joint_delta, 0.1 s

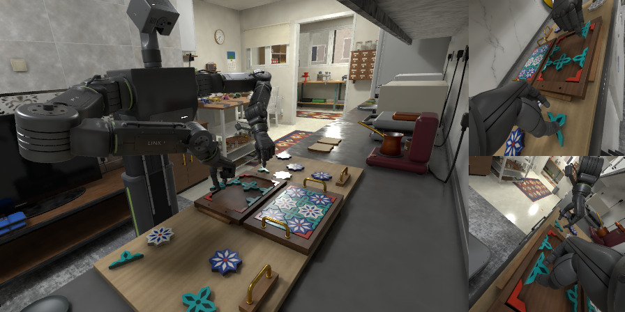R joints 82 47 -100 119 90 -44 -21, 392 -50 962, 0 -1 -100, 1 100 -1, 8, tips 13 24 105, 13 52 106, 6 37 58, -8 34 52, -18 34 47. L joints 96 71 -122 136 42 -41 49, 395 184 955, 0 -1 -100, -81 59 -1, 18, tips 13 -18 105, 13 -61 106, 5 -37 62, -8 -34 56, -18 -33 50. Torso joints 776. Base. Camera 844 -537 1294, -59 73 -34, 79 61 -5

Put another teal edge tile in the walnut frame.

R495480497503477504525492t500506498i501493498m500500500r500500500l500500500 L488515500510473490523499t500500500i500500500m500500499l500500499 B500500500
